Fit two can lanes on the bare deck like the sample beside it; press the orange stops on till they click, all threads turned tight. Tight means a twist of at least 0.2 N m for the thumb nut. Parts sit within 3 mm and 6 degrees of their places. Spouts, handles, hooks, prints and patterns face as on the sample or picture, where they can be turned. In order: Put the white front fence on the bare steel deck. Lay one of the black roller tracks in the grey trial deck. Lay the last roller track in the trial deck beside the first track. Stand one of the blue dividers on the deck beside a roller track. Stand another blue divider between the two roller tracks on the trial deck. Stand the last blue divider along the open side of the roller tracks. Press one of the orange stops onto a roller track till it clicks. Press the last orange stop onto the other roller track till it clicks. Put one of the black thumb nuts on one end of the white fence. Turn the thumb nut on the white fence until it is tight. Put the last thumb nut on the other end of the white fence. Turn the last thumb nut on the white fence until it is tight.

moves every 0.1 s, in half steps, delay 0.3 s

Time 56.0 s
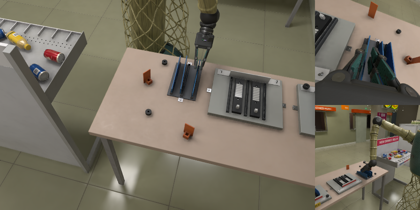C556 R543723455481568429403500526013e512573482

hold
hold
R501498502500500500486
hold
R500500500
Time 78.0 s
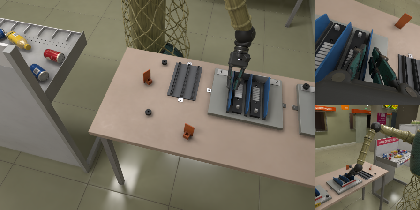C556 R581726433482570431403500525020e530583488

hold
hold
hold
R500472500e487482498
R498444499501502498500e472458497
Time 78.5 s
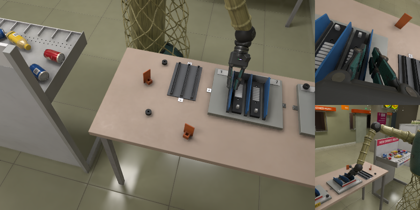C556 R581726433482570431403500525020e530583488

R483432484505518482500e441446483
R465438466511534466508
R445466447517546456500
R436498435518552453500e380504443
R432508430518556453500e377522441
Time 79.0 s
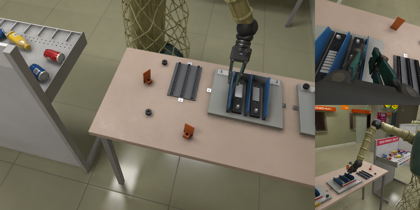C556 R577713429483574435408511538022e518573485

R430510430519558457500e381528448
R431506432520560461500e390532456
R431508434519560463500e396540463
R433508432520562467500e404544469
R432510430523564471500e413552473
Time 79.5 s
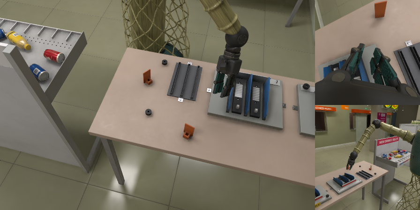C556 R559714411488590458450531581028e487578471

R433508432522564475500e425554478
R433508434523564479500
R436506435524564483500
R438506436523564485500
R450506450518552491500
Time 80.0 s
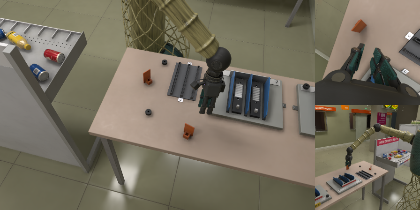C556 R538717391496599486521515597028e465592464

R462504463513538494500e486542494
R482500482508520498500e495524497
hold
hold
hold
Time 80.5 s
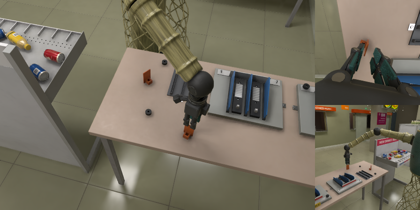C556 R527718380500600501554499584028e460604462

hold
hold
R498518501500498500490
R498536501
R498550501
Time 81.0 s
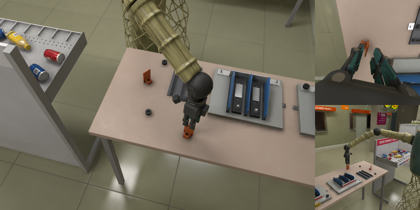C556 R527718380500600500554500584028e460604462

R498554499
R498548501498498501500
R499538502
R500522500
R501514502e494518500
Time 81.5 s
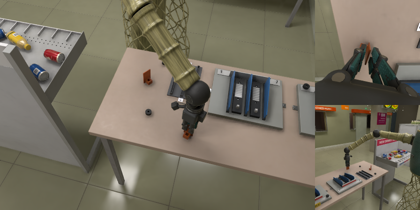C556 R527731380500600500553500585018e463611461

R501506502e492510500
Re498500501
hold
R502498501500500500482
hold
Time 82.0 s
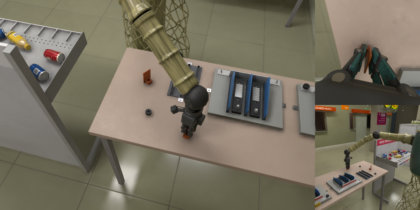C556 R526735380500600500553500585018e463615461

hold
hold
hold
hold
R505474503
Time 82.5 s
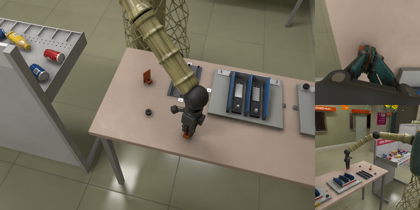C556 R526735380500600500553500585002e463615461

R514450506
R544440517500496500500
R575450531500490500500
R597464535500488500500e553482504
R606476536500488500500e560494506
R608482538500488500500e565500509
